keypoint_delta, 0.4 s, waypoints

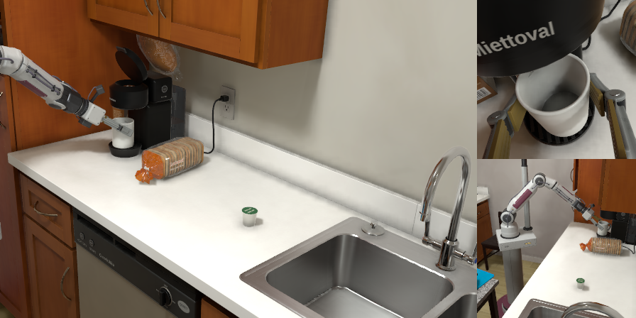R -380 719 1998, 64 56 53, 63 0 -77, 77. Camera 819, 2 38 93, 100 -6 0

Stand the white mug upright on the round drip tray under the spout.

R500502499508498492492499512
